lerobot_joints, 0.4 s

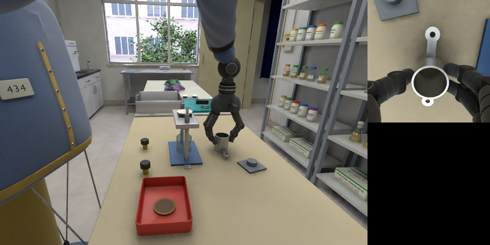R joints 115 -12 -112 92 -62 23 -5, 624 315 54, 0 0 -100, -94 -33 0, 46, tips 0 -34 176, 15 34 178, -15 35 178. Torso joints 556. Base. Camera 626 -398 368, -20 92 -34, 97 22 2
{"j1.pos": 114.5, "j2.pos": -11.6, "j3.pos": -111.7, "j4.pos": 92.1, "j5.pos": -62.2, "j6.pos": 22.7, "j7.pos": -4.9, "grip.pos": 30, "thumb_x.pos": 0.0, "thumb_y.pos": -34.3, "thumb_z.pos": 176.2, "index_x.pos": 15.2, "index_y.pos": 33.7, "index_z.pos": 177.7, "middle_x.pos": -15.2, "middle_y.pos": 35.2, "middle_z.pos": 177.9, "t1.pos": 556.5, "forward.pos": 0.0, "left.pos": 0.0, "turn_left.pos": 0.0}

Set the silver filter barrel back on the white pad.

{"j1.pos": 117.1, "j2.pos": -10.9, "j3.pos": -110.3, "j4.pos": 92.5, "j5.pos": -63.1, "j6.pos": 25.1, "j7.pos": -4.8, "grip.pos": 20, "thumb_x.pos": 0.0, "thumb_y.pos": -9.3, "thumb_z.pos": 168.2, "index_x.pos": 15.2, "index_y.pos": 15.7, "index_z.pos": 172.7, "middle_x.pos": -15.2, "middle_y.pos": 14.2, "middle_z.pos": 172.9, "t1.pos": 558.3, "forward.pos": 0.0, "left.pos": 0.0, "turn_left.pos": 0.0}
